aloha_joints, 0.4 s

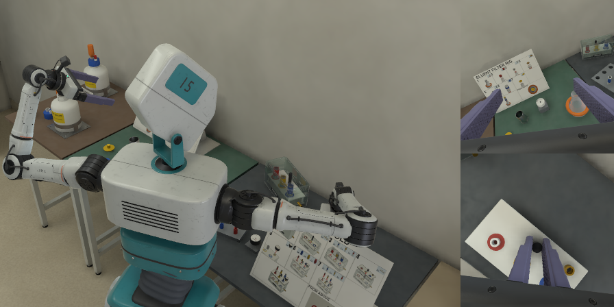R joints 81 85 -105 102 -101 51 16, 434 -474 63, 28 2 -96, 9 -100 0, 17. L joints 9 74 51 110 -74 92 -21, 410 414 506, 74 -43 -51, -59 -78 -20, 128. Torso joints 401. Base. Camera -985 -523 1416, 77 25 -59, 32 -95 2
[0.149, 1.287, 0.887, 1.920, -1.294, 1.614, -0.359, 1.00, 1.412, 1.481, -1.833, 1.779, -1.761, 0.891, 0.274, 0.13, 0.401, 0.000, 0.000, 0.000]

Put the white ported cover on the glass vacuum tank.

[0.144, 1.294, 0.891, 1.915, -1.289, 1.611, -0.360, 1.00, 1.649, 1.373, -1.837, 1.841, -1.750, 1.136, 0.518, 0.00, 0.399, 0.000, 0.000, 0.000]
